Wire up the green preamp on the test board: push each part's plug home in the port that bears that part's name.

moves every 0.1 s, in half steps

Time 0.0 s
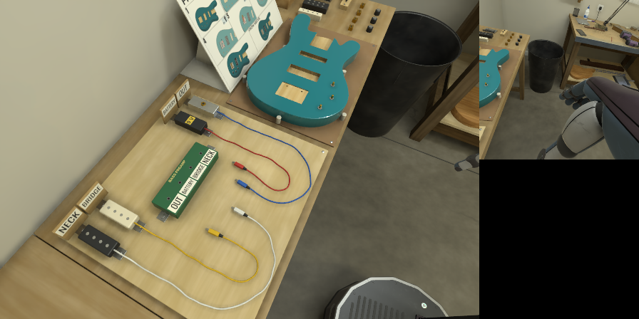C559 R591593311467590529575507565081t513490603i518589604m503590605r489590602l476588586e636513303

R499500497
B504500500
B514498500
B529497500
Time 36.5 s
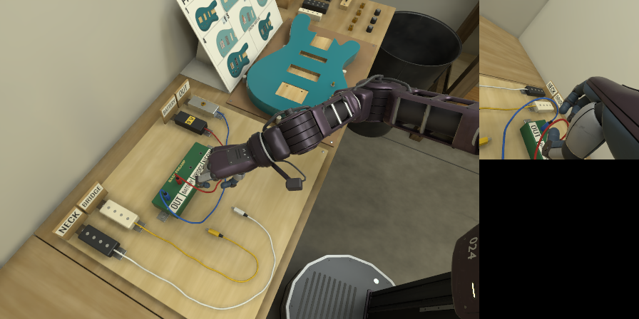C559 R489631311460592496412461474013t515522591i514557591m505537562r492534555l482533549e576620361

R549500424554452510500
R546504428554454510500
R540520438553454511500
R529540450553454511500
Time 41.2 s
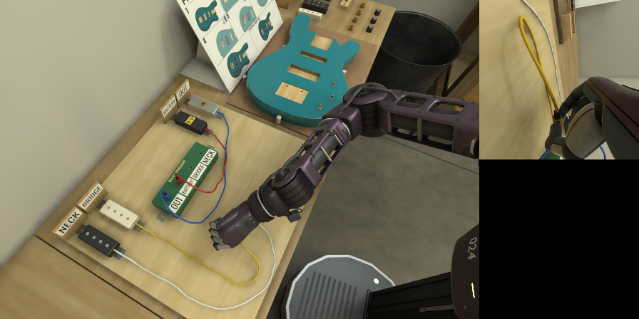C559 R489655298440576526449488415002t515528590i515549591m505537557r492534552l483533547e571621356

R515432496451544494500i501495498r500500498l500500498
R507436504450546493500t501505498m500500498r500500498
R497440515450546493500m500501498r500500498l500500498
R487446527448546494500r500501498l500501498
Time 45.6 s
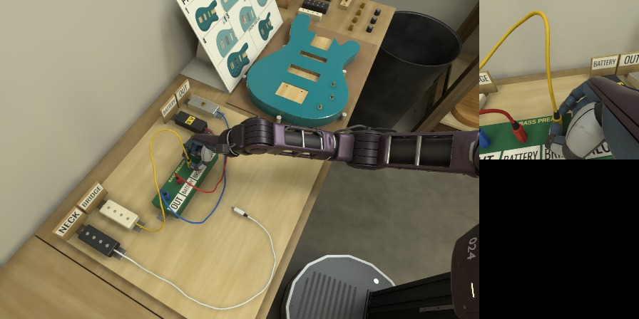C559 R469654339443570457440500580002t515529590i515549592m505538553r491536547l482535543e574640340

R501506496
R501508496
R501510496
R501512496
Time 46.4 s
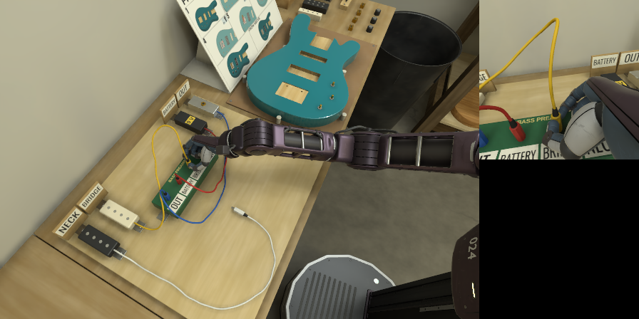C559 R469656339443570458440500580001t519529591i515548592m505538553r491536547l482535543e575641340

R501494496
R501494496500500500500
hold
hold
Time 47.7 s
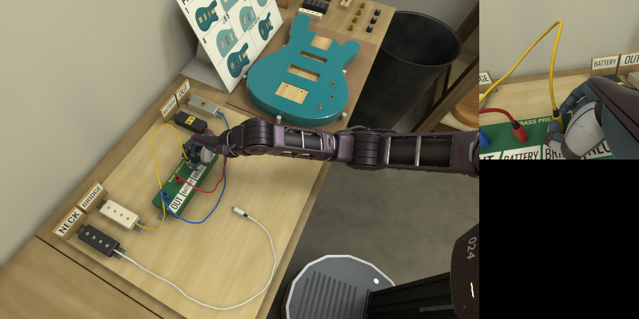C559 R469654338443570458440499580001t517530591i515549593m505538553r491536547l482535543e574641340

Rt498517488i504480485
R503506495t499517489i504481486
R503506495t500516490
R502508497
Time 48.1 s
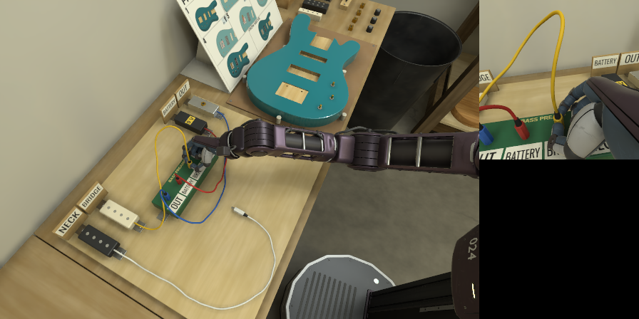C559 R469654338443570457440500580001t512530590i516549593m505538553r491536547l482535543e575641340

Rt503515491
R501510498
hold
R501512498
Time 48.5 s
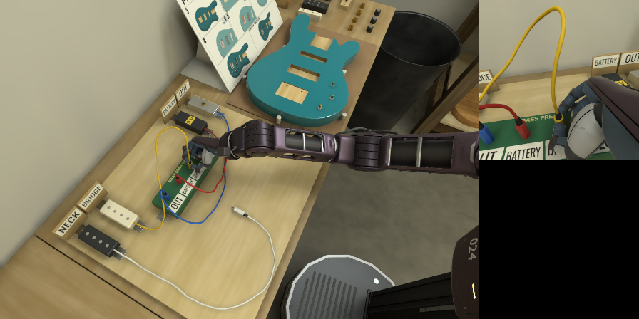C559 R469655337443570457440499580001t511530589i516549593m505538553r491536547l482535543e575641340

Rt504515493i503482487
hold
hold
hold
R501512503
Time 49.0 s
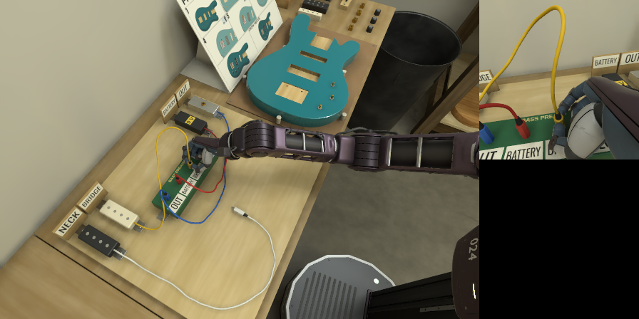C559 R469655337443570457440499580001t512530589i516549593m505538553r491536547l482535543e575641339

hold
R498512503t505515493
hold
R499512502
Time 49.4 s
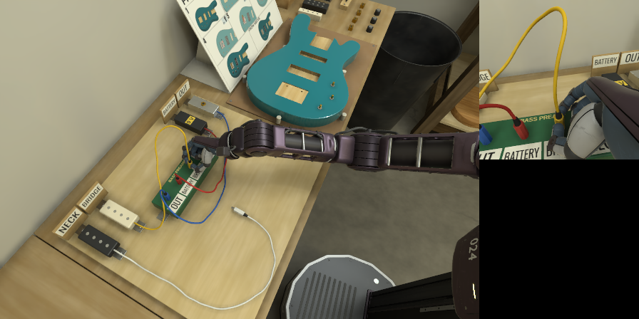C559 R469655338443570457440499580001t512529589i516548592m505538553r491536547l482535543e575641340

R500514500
R500516500
hold
R498500499
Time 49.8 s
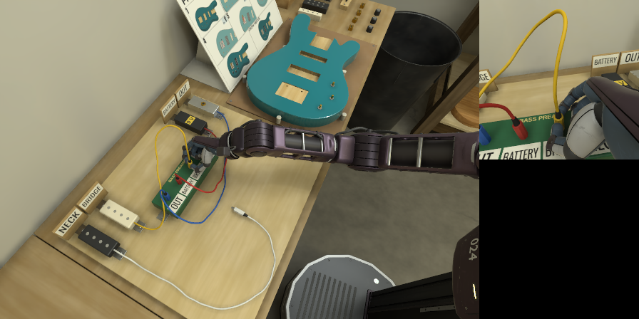C559 R469655338443570457440499580002t513529590i516548592m505538553r491536547l482535543e575641340

hold
hold
hold
hold
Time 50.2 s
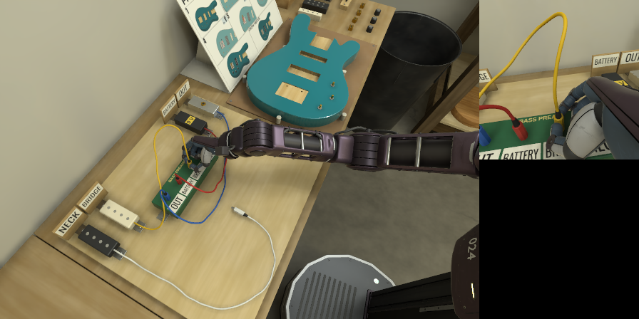C559 R469655338443570457440500580002t514529590i516548592m505538553r491536547l482535543e574641340

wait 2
R501500498t505522487i505479482
R501502498t505523486i505478481
R502504497t505523485
R502506497
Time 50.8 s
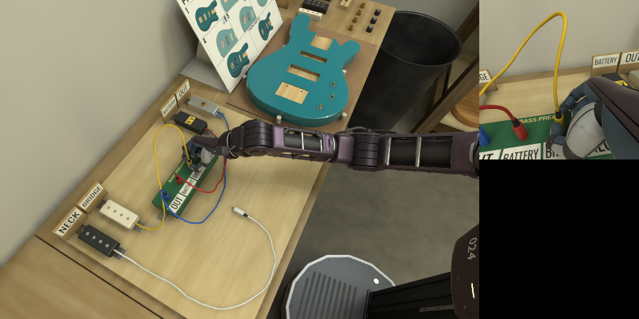C559 R469655338443570457440500580002t514529590i516548592m505538553r491536547l482535543e574641340

R502508497
R502510497
R502514497
R502516497
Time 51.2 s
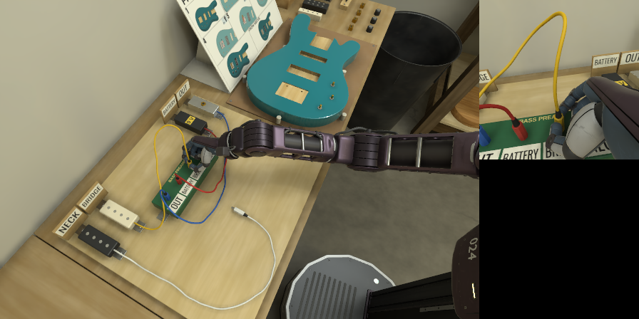C559 R469655338443570458440499580001t515529590i516548592m505538553r491536547l482535543e575641339

R502518497
R502520497
R503520495
R504516498t501519488i504482486
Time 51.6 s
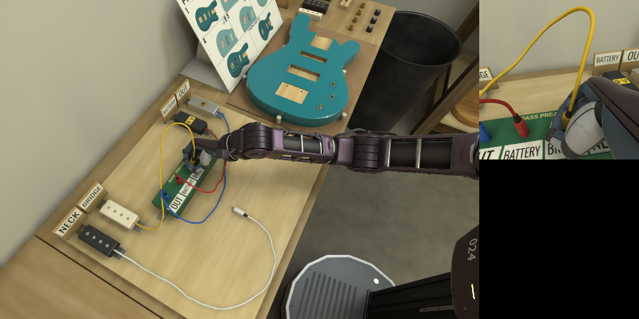C559 R469657337443570457440499580000t518534587i516543589m505538552r491536547l482535543e575641339

R506516502
R505518503
R502518504t501520486i504481484
hold
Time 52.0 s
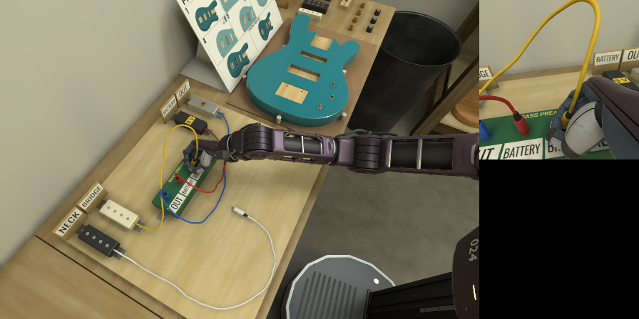C559 R469657337443570458440499580000t518534589i516542590m505538552r491536547l482535543e575642339

hold
Rt501521485
Ri505481483
hold
R502516504499500494500i505480483
R502514504499500490500
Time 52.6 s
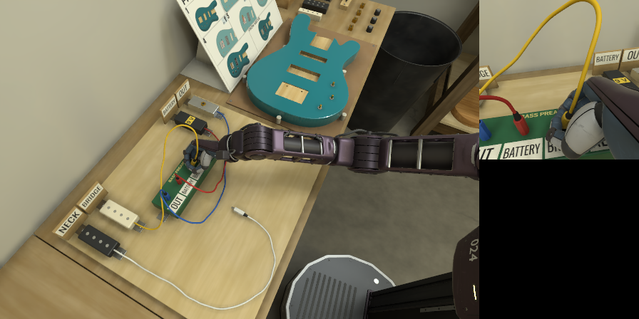C559 R469657337443571458439499580000t517534589i516542591m505538552r491536547l482535543e574641339

R502512504500500486500t502522484i505480482
R502510504501502481500
R502510504502502479500
R499510504501500477500
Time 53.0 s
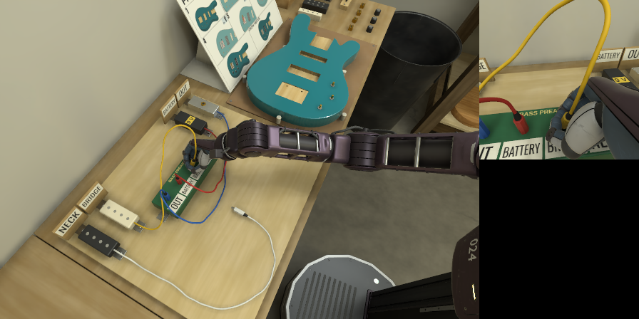C559 R469658337451576458440505580000t518534590i516541591m505538552r491536547l482535543e571639339

R499510504501500477500
R502510504501500477500
R502510504501502477500
R502510504502502479500
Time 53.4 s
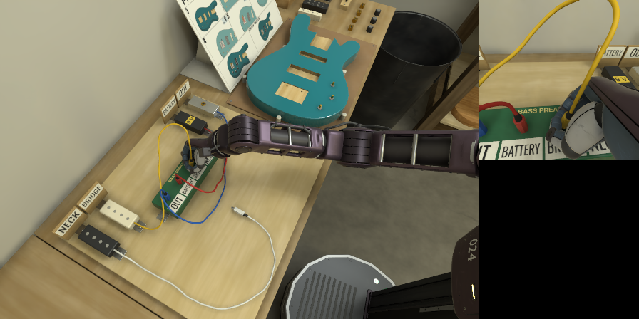C559 R468658337462583459441512580000t518535590i516541591m505538552r491536547l482535543e566635339

R502510504501500481500
R503510502501500484500
R505508503502500487500
R505508503501500491500
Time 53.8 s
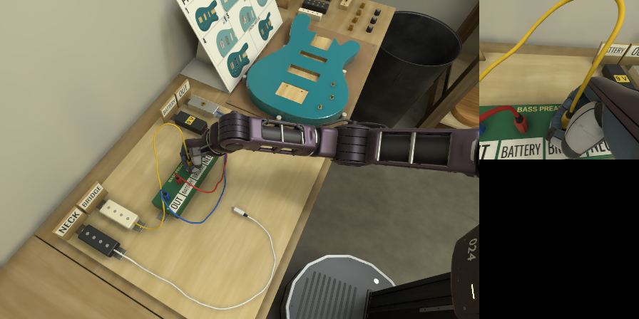C559 R468659337471587460443518580000t518535590i516541591m505538552r491536547l482535543e562631338

hold
hold
hold
R505510503
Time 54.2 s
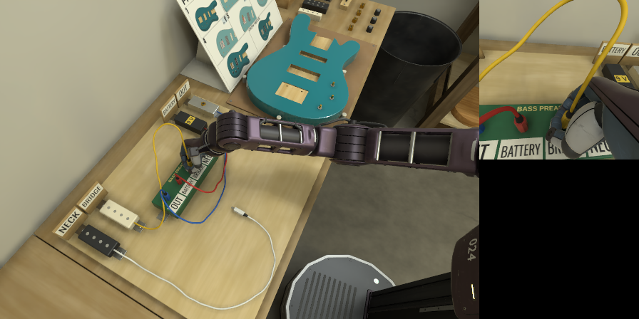C559 R468659337472587460443518580000t518535590i516541591m505538552r491536547l482535543e561631338

hold
R505510503
R506510502
R506510502t502522483
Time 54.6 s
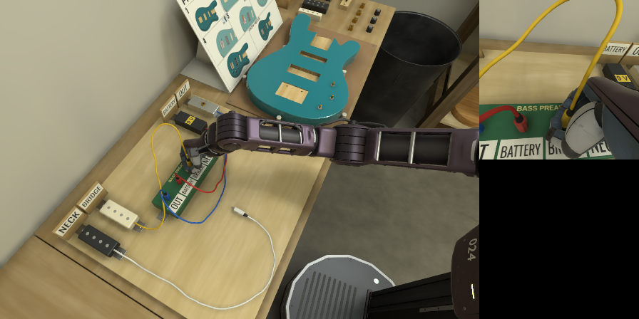C559 R468659337472587460443518580000t518535590i516541591m505538552r491536547l482535543e561631338

R506510502
R504512501
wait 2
R503510499t501521485i504482483
R501508498t500517489i503485488l500501500
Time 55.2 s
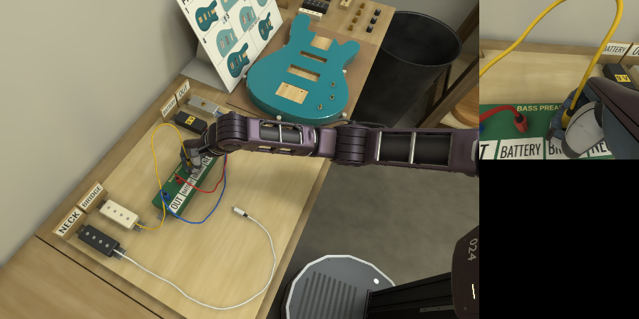C559 R468659337472587460443518580000t517535590i516541591m505538552r491536547l482535543e561631338

R499506497t500514491i503487490
R499502497499502502500t499512493i502489492
R499500497498500506500t499511494i502490493
R499496497498500511500t499510495i502491494
